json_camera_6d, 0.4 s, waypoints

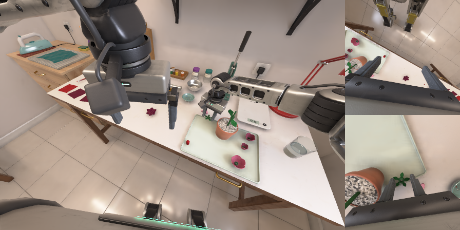R 190 7 609, 0 66 75, -76 -49 43, 40. L -61 11 249, 0 66 75, -99 -9 8, 110. Base. Camera 1306, 0 -66 -75
{"right": {"position": [0.190, 0.007, 0.609], "rotation": [-0.653, 0.570, -0.499, -0.757, -0.492, 0.429], "gripper": 0.040}, "left": {"position": [-0.061, 0.011, 0.249], "rotation": [-0.120, 0.747, -0.653, -0.993, -0.090, 0.080], "gripper": 0.110}, "base": [0.000, 0.000, 0.000]}

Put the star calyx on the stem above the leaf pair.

{"right": {"position": [0.200, -0.051, 0.528], "rotation": [-0.653, 0.569, -0.499, -0.757, -0.492, 0.430], "gripper": 0.037}, "left": {"position": [-0.061, 0.011, 0.249], "rotation": [-0.120, 0.747, -0.653, -0.993, -0.090, 0.080], "gripper": 0.110}, "base": [0.000, 0.000, 0.000]}
